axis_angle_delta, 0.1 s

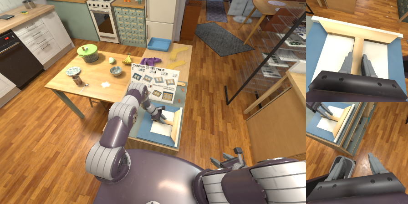R 235 -300 214, 50 28 -82, 50 -86 1, 66. L 476 36 50, -2 -64 -77, -100 3 0, 29. Base. Camera 14 17 928, 57 14 -81, 23 -97 0

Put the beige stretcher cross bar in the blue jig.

right position: 0.0 0.0 0.0
left position: 0.0 -0.2 0.0; rotation: -0.74 -0.23 -0.63 0.3; gripper: 0.0
base: 0.0 0.0 0.0
